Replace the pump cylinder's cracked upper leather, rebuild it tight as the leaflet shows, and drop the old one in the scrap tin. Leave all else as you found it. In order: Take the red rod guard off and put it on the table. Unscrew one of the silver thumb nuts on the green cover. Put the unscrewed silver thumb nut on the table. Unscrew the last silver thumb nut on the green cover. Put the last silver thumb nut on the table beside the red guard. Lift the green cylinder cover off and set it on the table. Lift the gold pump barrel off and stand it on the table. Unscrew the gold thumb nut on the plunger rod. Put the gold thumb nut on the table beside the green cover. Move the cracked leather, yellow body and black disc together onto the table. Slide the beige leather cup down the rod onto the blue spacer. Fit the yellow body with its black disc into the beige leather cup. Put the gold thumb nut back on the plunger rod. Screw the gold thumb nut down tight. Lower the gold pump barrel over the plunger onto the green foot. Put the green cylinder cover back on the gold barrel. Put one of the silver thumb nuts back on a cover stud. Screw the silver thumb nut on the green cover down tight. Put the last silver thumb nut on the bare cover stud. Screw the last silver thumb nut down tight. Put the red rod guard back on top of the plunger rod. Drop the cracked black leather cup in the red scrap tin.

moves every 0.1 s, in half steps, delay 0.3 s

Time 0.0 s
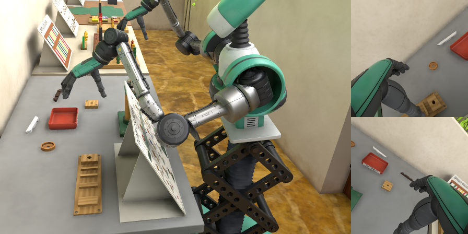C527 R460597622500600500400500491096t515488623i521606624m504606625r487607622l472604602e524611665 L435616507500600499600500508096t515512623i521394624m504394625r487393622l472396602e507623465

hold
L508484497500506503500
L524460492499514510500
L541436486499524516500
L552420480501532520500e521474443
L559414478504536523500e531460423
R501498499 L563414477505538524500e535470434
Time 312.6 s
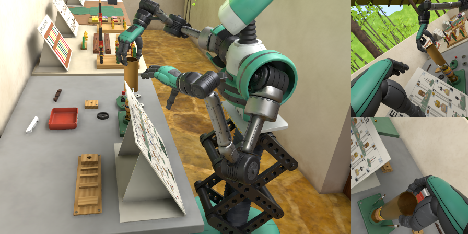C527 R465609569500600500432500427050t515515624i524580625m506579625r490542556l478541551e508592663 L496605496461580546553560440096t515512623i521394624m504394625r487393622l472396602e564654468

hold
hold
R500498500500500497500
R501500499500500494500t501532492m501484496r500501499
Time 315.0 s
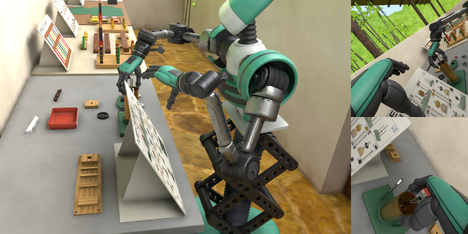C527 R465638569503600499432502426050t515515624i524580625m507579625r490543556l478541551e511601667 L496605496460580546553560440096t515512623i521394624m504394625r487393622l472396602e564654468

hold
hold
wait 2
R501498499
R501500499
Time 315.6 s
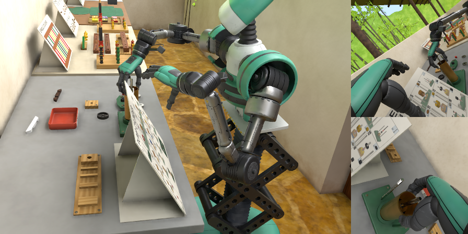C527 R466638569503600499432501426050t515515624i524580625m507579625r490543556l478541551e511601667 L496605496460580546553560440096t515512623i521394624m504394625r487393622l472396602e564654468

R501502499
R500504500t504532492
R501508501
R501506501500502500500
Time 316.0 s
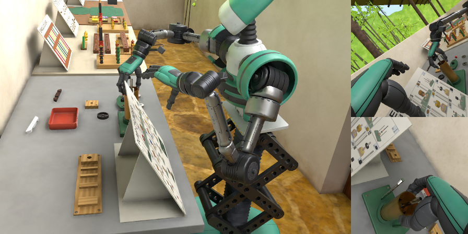C527 R466638569503600499432502426050t515515624i524580625m507579625r490543556l478541551e511601667 L496605496460580546553560440096t515512623i521394624m504394625r487393622l472396602e564654468

R503504500
R503502500
R503502500
hold
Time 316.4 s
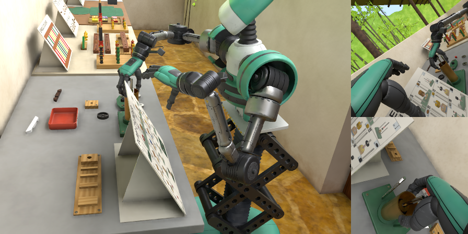C527 R466640569503600499432502427050t516515625i524580625m507579625r490543556l478541551e511602667 L496605496461580546553560440096t515512623i521394624m504394625r487393622l472396602e564654468

hold
hold
R501504501t501517497i499491499m500492498
Rt500501500i500500501m500499500
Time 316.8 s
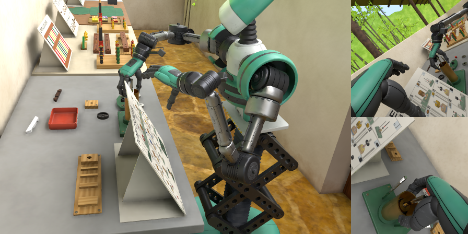C527 R466641569503600499432501427050t516515625i524580625m507579625r490543556l478541551e511602667 L496605496460580546553560440096t515512623i521394624m504394625r487393622l472396602e564654468

R500502500t500499500i500501500m500501500
Rt500499500i500502500m500502500
Rt500499500i500502500m500502500
Rt500498500i500503500m500503500
Rt500491500i500507500m500508500r500499504l500500502
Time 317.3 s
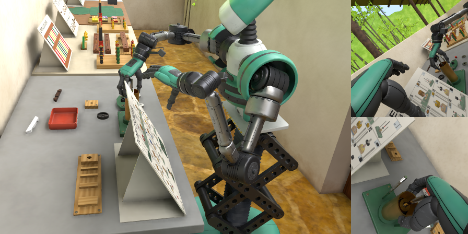C527 R466641569503600499432501427054t516512625i524582626m507580625r490543556l478541551e511602667 L496605496460580546553560440096t515512623i521394624m504394625r487393622l472396602e564654468

Rt499490500i500509500m500509500l500499503
Rt499494500i500505500m500506500r500498507l501498506
hold
Rr500500503l500500503
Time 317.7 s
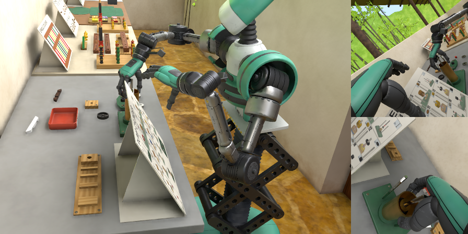C527 R466641569503600499432502427065t516507625i524587626m507587625r490542558l478541552e511602667 L496605496460580546553560440096t515512623i521394624m504394625r487393622l472396602e564654468

Rr500500502l500500502
R500482500r500500502l500500502
R501454501
R501428501r500500502
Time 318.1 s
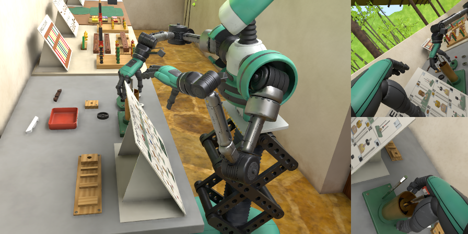C527 R466641569503600499432502427073t515503625i524591626m507590625r490541563l478540557e511602667 L496605496460580546553560440096t515512623i521394624m504394625r487393622l472396602e564654468

R501412499
R495426517500506500500
R485462551500518500500e523482525
R476504579500526500500e544494544
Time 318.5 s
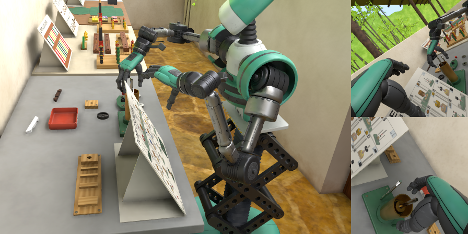C527 R466630569503600499432501427073t515503625i524591626m507590625r490541566l478539559e510598666 L496605496460580546553560440096t515512623i521394624m504394625r487393622l472396602e564654468

R473538587500530500500
R474558586501530501500
R474568583501530501500
R474570580501528501500
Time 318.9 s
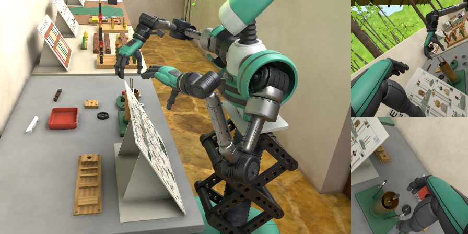C527 R462625581502600499422501438073t515503625i524591626m507590625r490541566l478539559e518597673 L496605496460580546553560440096t515512623i521394624m504394625r487393622l472396602e564654468

R476572579501528501500
R476574576501528501500
R478574573501526501500
R481570564501524501500
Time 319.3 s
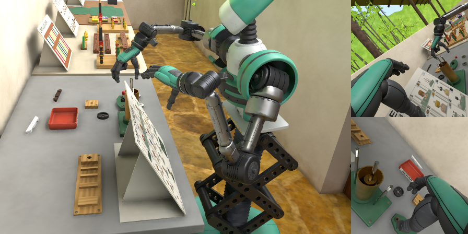C527 R456640599501600499410501456073t515503625i524591626m507590625r490541566l478539559e528600681 L496605496460580546553560440096t515512623i521394624m504394625r487393622l472396602e564654468

R482564554501520501500
R487554540501514501500
R494540524501508501500
R498526511500504500500
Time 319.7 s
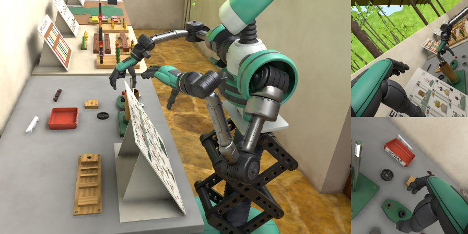C527 R452655614501600499403500474073t515503625i524591626m507590625r490541566l478540559e534601684 L496605496460580546553560440096t515512623i521394624m504394625r487393622l472396602e564654468

R499510504500502500500
hold
hold
R500518500
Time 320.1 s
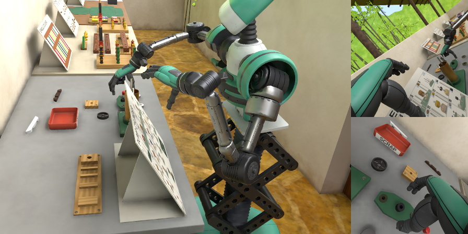C527 R450663619501600499402500479073t515503625i524591626m507590625r490541566l478539559e535602684 L496605496460580546553560440096t515512623i521394624m504394625r487393622l472396602e564654468

R499538501
R499546501
R500540500
R501534499
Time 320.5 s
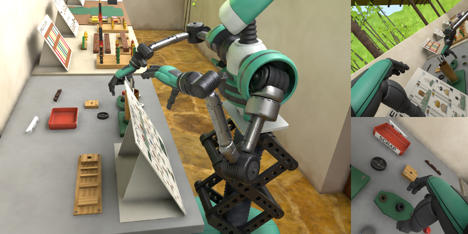C527 R450666619500600500402500479073t515503625i524591626m507590625r490541566l478539559e534603684 L496605496460580546553560440096t515512623i521394624m504394625r487393622l472396602e564654468

R500526500
hold
R500502500
hold
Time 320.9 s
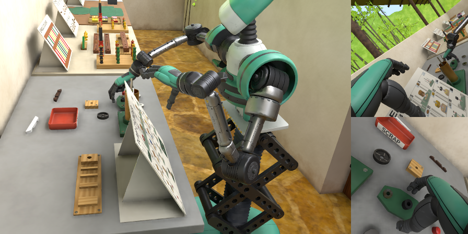C527 R450675619501600500402501479073t515503625i524591626m507590625r490541566l478539559e533605683 L496605496460580546553560440096t515512623i521394624m504394625r487393622l472396602e564654468

hold
Rt500504500i500497500m499495500
hold
Rt500504500i500497500m500495500
Rt500504500i500496500m500495500
Rm500495500
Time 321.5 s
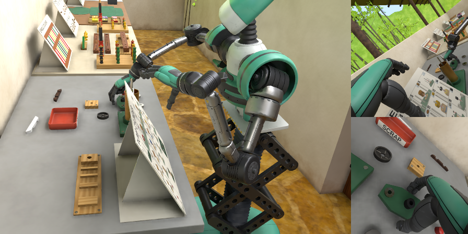C527 R450675619500600500402500479069t515505625i524589626m506588625r490541566l478539559e533605683 L496605496460580546553560440096t515512623i521394624m504394625r487393622l472396602e564654468

Rt500504500i500496500m500495500
Rt500504500i500496500m500495500
Rt500504500i500496500m500499500
Rt500499500i500495500
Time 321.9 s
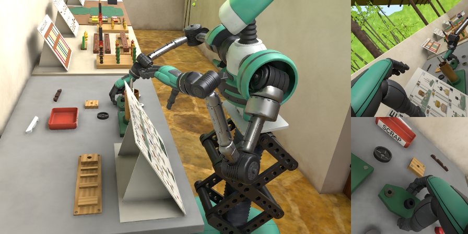C527 R450675619500600500402500479059t515509625i524585626m506582625r490541566l478539559e533605683 L496605496460580546553560440096t515512623i521394624m504394625r487393622l472396602e564654468

Ri500495500
Rt500507499i499497499m500496499r500500499
Rt501523497i499490499m500488498r500500497l501500498
Rt502537492i498482497m500482495
Rt503540489i498480496m499480494r500500497l501500497
R500496500t503541489i498478496m499478494r500500497
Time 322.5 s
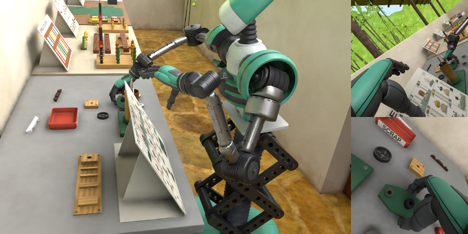C527 R450676619500600500402500479054t515511624i524580625m506580625r490541566l478539559e533605683 L496605496460580546553560440096t515512623i521394624m504394625r487393622l472396602e564654468

R500492500r500500497l500500498
R500490500r500500497l500500498
R500488500t504541488r500500497l500501498
R500484500
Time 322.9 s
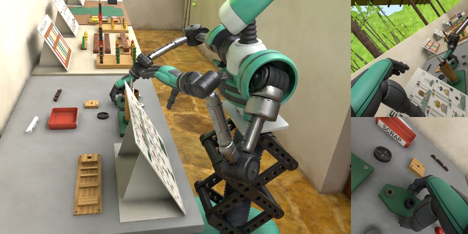C527 R450675619501600500402500479052t515513625i524579625m506579625r490540562l479540556e533605683 L496605496460580546553560440096t515512623i521394624m504394625r487393622l472396602e564654468

R500480500r500501497l500501498
R501482499
R500484500
R500490500t503541488r500501499l500501498
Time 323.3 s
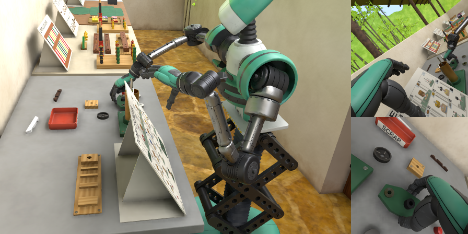C527 R450674619501600499402500479052t515512625i524579626m506579626r490540559l479541554e533605683 L496605496460580546553560440096t515512623i521394624m504394625r487393622l472396602e564654468

hold
hold
Rr499501499
R503490500
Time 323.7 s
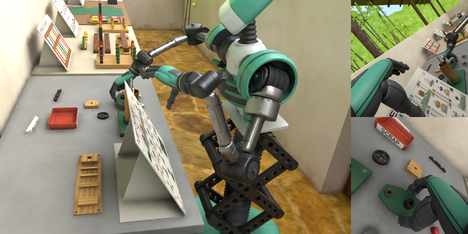C527 R450672619500600500402500479052t515512625i524579626m506579626r490542557l478542551e534604683 L496605496460580546553560440096t515512623i521394624m504394625r487393622l472396602e564654468

R501466499
R503434497
R503410491
R505400486
R508396480
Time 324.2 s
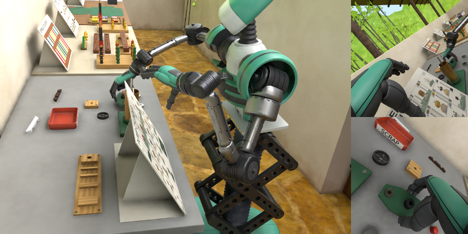C527 R450668619500600500402500479052t515512625i524579626m506579626r490543556l478542550e535603684 L496605496461580546553560440096t515512623i521394624m504394625r487393622l472396602e564654468

R510396474e486480495
R512400464
R514402456500500497500
R518408446
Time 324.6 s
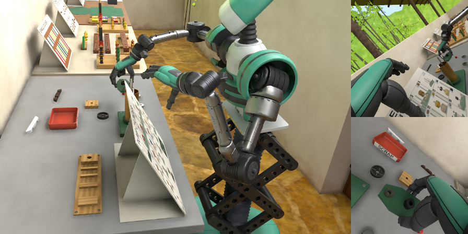C527 R451647616500600500402500479052t515512625i524579626m506579626r490543556l478542550e534599683 L496605496460580546553560440096t515512623i521394624m504394625r487393622l472396602e564654468

R521414440
R522422433t502541488
R523428426500498497500
R526440417e440472450
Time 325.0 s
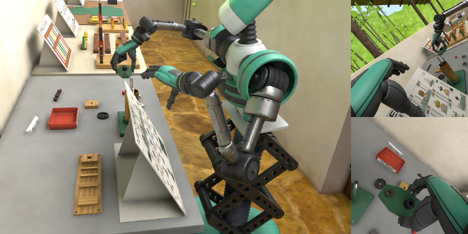C527 R454627606501600499402501480052t515512625i524579626m506579626r490543556l478542550e525597679 L496605496460580546553560440096t515512623i521394624m504394625r487393622l472396602e564654468

R527450413
R530466410
R528482411500500497500
R523504426
